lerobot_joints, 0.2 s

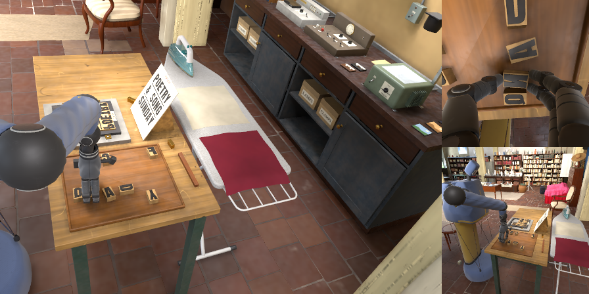R joints 114 47 -127 129 -66 1 -95, 580 -264 893, 0 0 -100, -13 -99 0, 48, tips 0 -35 176, 15 35 178, -15 35 178. Torso joints 678. Base. Camera 506 -1172 1917, 40 65 -64, 91 -38 18
{"j1.pos": 114.5, "j2.pos": 47.4, "j3.pos": -127.0, "j4.pos": 129.4, "j5.pos": -65.6, "j6.pos": 1.3, "j7.pos": -95.4, "grip.pos": 31, "thumb_x.pos": 0.0, "thumb_y.pos": -35.2, "thumb_z.pos": 175.9, "index_x.pos": 15.2, "index_y.pos": 35.0, "index_z.pos": 177.6, "middle_x.pos": -15.2, "middle_y.pos": 34.7, "middle_z.pos": 177.8, "t1.pos": 678.0, "forward.pos": 0.0, "left.pos": 0.0, "turn_left.pos": 0.0}

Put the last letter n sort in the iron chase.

{"j1.pos": 114.5, "j2.pos": 47.4, "j3.pos": -127.0, "j4.pos": 129.4, "j5.pos": -65.6, "j6.pos": 1.3, "j7.pos": -95.4, "grip.pos": 21, "thumb_x.pos": 0.0, "thumb_y.pos": -26.3, "thumb_z.pos": 174.3, "index_x.pos": 15.2, "index_y.pos": 27.7, "index_z.pos": 176.8, "middle_x.pos": -15.2, "middle_y.pos": 28.0, "middle_z.pos": 176.9, "t1.pos": 678.0, "forward.pos": 0.0, "left.pos": 0.0, "turn_left.pos": 0.0}
